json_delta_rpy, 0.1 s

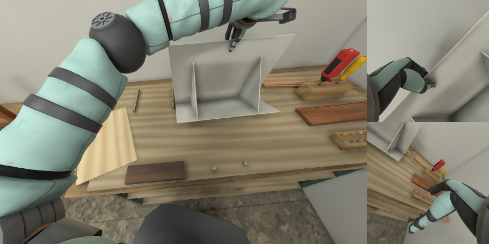R 351 -458 285, -1 0 -100, 100 0 -1, 81, tips 13 -10 103, 18 89 104, 3 90 105. L 653 -7 293, 20 7 -98, -92 -33 -21, 0, tips 13 -34 104, 18 -43 105, 3 -43 105. Base. Head 15 42. Camera 163 20 479, 59 19 -78, 26 -97 -5

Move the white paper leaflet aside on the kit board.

{"left": {"position": {"x": -1.3, "y": 2.3, "z": 9.4}, "rotation": {"roll": -0.2, "pitch": 0.3, "yaw": -1.0}}}
